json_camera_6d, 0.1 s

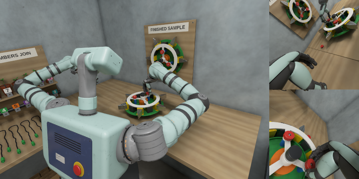R 86 20 934, 11 91 40, -45 -32 83, 23, tips 10 19 104, 20 55 105, 5 54 105. L -305 -39 1009, 11 91 40, -90 26 -35, 49, tips 13 -9 104, 20 -70 105, 5 -70 105. Base. Camera 1363, -11 -91 -41
{"right": {"position": [0.086, 0.020, 0.934], "rotation": [-0.883, 0.279, -0.377, -0.455, -0.315, 0.833], "gripper": 0.023, "thumb": [0.010, 0.019, 0.104], "index": [0.020, 0.055, 0.105], "middle": [0.005, 0.054, 0.105]}, "left": {"position": [-0.305, -0.039, 1.009], "rotation": [0.426, 0.320, -0.846, -0.898, 0.264, -0.352], "gripper": 0.049, "thumb": [0.013, -0.009, 0.104], "index": [0.020, -0.070, 0.105], "middle": [0.005, -0.070, 0.105]}, "base": [0.000, 0.000, 0.000]}

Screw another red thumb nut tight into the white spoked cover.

{"right": {"position": [0.082, 0.016, 0.941], "rotation": [-0.883, 0.278, -0.377, -0.455, -0.316, 0.833], "gripper": 0.032, "thumb": [0.012, 0.015, 0.104], "index": [0.020, 0.062, 0.105], "middle": [0.005, 0.061, 0.105]}, "left": {"position": [-0.305, -0.039, 1.010], "rotation": [0.426, 0.320, -0.846, -0.898, 0.264, -0.352], "gripper": 0.048, "thumb": [0.013, -0.009, 0.105], "index": [0.020, -0.070, 0.105], "middle": [0.005, -0.070, 0.105]}, "base": [0.000, 0.000, 0.000]}
